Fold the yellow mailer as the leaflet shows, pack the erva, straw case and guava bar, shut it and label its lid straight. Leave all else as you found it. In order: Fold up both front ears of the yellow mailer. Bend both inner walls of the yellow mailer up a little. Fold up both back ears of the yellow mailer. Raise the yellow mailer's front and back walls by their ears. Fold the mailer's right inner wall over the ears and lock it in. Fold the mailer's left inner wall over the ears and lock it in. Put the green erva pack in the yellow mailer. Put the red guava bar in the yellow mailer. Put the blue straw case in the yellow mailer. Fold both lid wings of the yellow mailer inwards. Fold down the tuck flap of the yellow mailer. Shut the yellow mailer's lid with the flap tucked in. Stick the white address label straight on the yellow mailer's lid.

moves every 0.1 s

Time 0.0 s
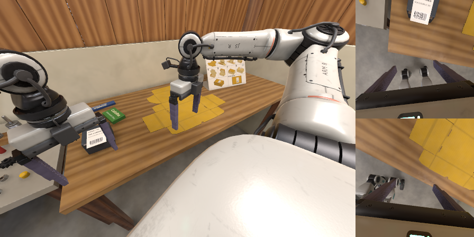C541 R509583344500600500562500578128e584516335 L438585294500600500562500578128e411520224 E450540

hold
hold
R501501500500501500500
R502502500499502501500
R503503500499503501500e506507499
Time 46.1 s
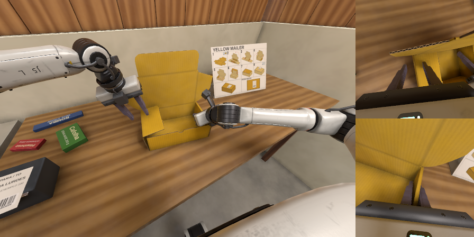C543 R525604368478564573590484540014e612554302 L460586344514595529594479526054e405521265 E481543

L507508503502497499500
L516513506506495498487
L516516508507496503500
L512517508507497509477
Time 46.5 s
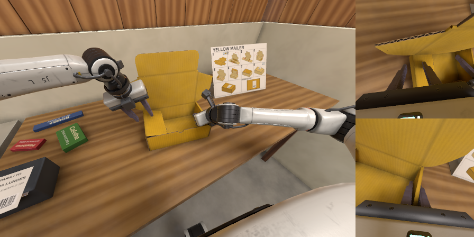C543 R525604368478564573590484540014e612554302 L465590346512592537593477529054e407521266 E481543

L506520508510498515500
L498522507513499520478
R501506504 L495522507516503521500
L495522508517507519495
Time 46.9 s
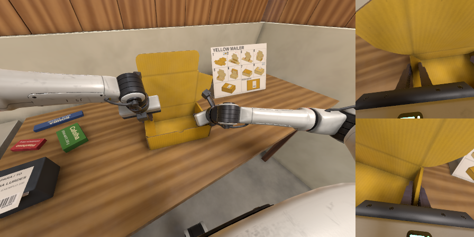C543 R525604369479564574590484540015e612554302 L465596349487583554596498527025e416518271 E481543

L492522509516509517500
L493520509515509516500e513506507
L494517508511507512500
L495515506506504507490
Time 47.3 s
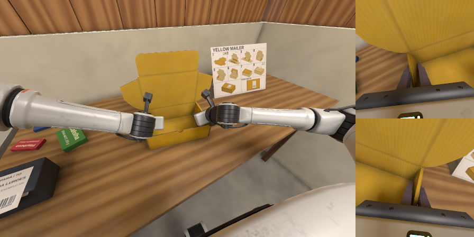C543 R525604369479564574590484540015e612555302 L463601351478564574597515516022e421519273 E481543

L496513504502501504500
hold
hold
L500510503
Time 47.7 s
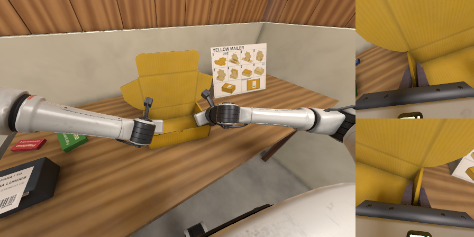C543 R525604369479564574590484540014e612555302 L462602352477561576597517516015e421520274 E481543

L500511503
hold
L500513503
L500515503
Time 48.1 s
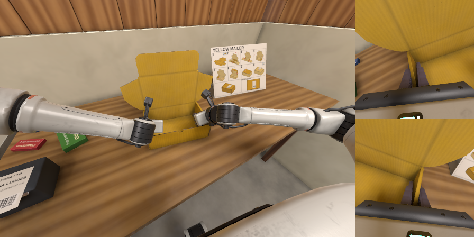C543 R525604369479564574590484540014e612555302 L462603352477562575597517516015e421520274 E481543

L500518503
L500519503
hold
L500516504
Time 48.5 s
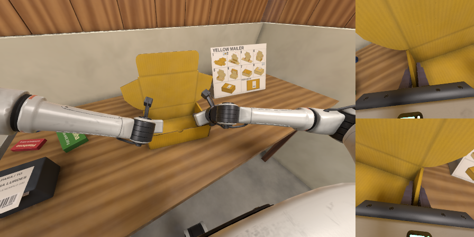C543 R525604369479564574590484540014e612555302 L462604352477564573597516516015e421521274 E481543

hold
hold
hold
L500514504503501503510
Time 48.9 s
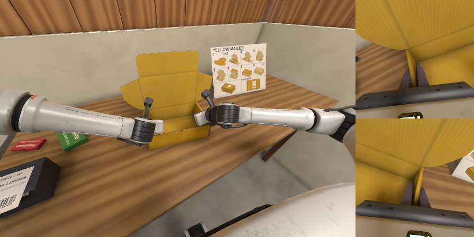C543 R525604369479564574590484540014e612555302 L462604351477564573597516516015e421521274 E481543

L500515504
hold
L499515504
L498514504
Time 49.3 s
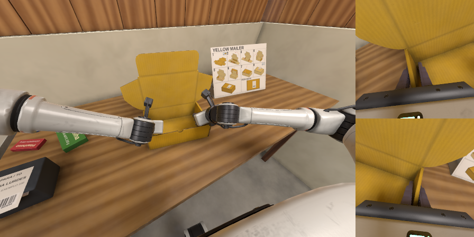C543 R525604369479564574590484540014e612555302 L463605351479565573598516514025e421521274 E481543

L497514505504499504491
hold
hold
hold
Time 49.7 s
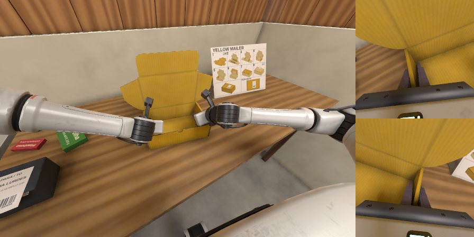C543 R525604369479564574590484540014e612555302 L463605351478566572598517514017e421521274 E481543

L498513505
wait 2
R501504502504500499513 L499509504505500503511
R500501502 L499504503
R500499501 L499500502
R500495500 L500495500
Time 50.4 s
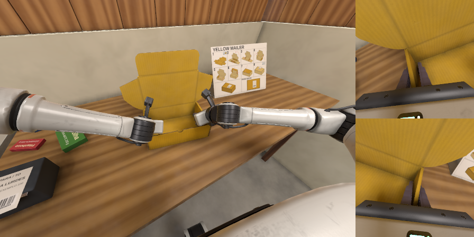C543 R525604368479564574590483540016e612554302 L463605350478565573598517514028e421520273 E481543

R502484494 L501487495505499502500
R505473489 L503476489
R507463484502500500500 L504465485
R507457482 L505459482
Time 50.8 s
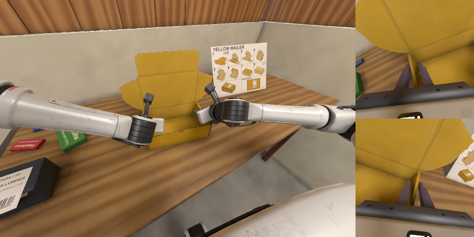C543 R526593363479562576590482540027e615551300 L464595346477562575597518515028e421514271 E481543

R510453484 L504452482
R516456489 L500450484
R531478506 L479464489
R545502522 L456483494
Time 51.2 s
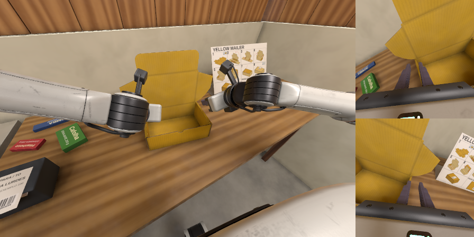C543 R535576360479562576590482539027e622544293 L462576339476562575597518516028e415502263 E481543

R544510524 L443497498
R534506516 L441504498499499499540e457504468
R518502508 L440509498496495495540e462506468
R506501503 L440512497492490491540
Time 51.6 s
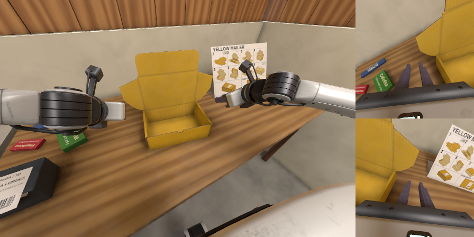C543 R549579368479562576590482540027e630541281 L436576337476564573597515518028e396503248 E481543

L440514496487484487540
L440515495485480484540
L441515494485478485540
L441515492485477487540
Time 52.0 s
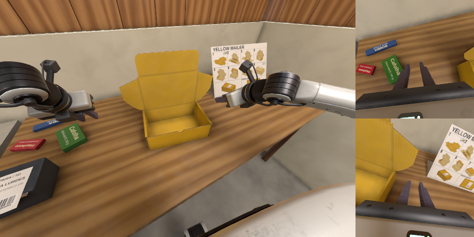C543 R549579368479562576590482539027e630541281 L410582335476582551590500543045e387509239 E481543

L443514490485476488540
L446513489485477490540
L458512491489482493530
L472509494493489497500
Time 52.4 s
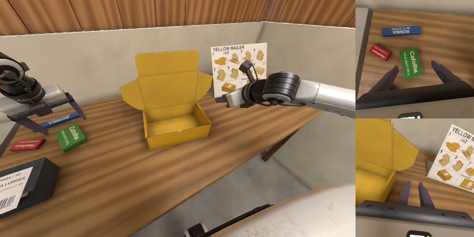C543 R549579368479562576590482539027e630541281 L387588330478594525571498570115e385514241 E481543

L485504497497494499500
Le502497502
hold
hold
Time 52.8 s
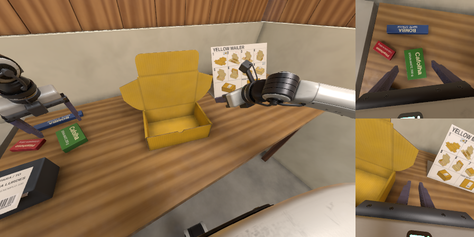C543 R549579368479562576590482539027e630541281 L384589329478595521568500574115e386514242 E481543

L500501500
hold
L499508501
L497521503
